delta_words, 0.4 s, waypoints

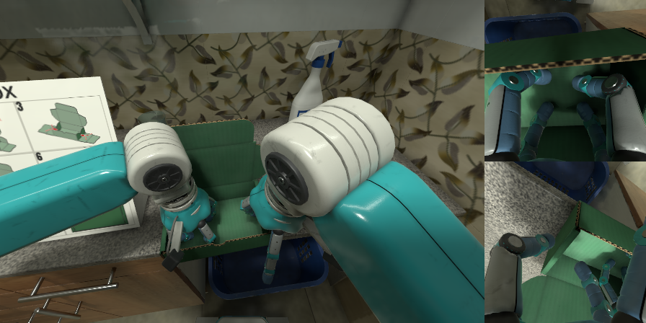R 50 297 164, -4 95 30, -99 -8 11, 34, tips 0 -24 123, 96 0 109, 0 24 123, -96 0 109. L -93 368 173, 5 100 5, -66 7 -75, 34, tips 0 19 122, 28 0 123, 0 -28 123, -28 0 123. Base. Head 0 45. Camera 383, 0 71 71, 100 0 0

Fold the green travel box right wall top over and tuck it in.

R down 1 away 3 tipaway 0 open 1t500500500i500500500m500501500r499500499 L left 1 down 11 tipaway 0 open 7t500506504i500500500m500500500r500500500 B500500500
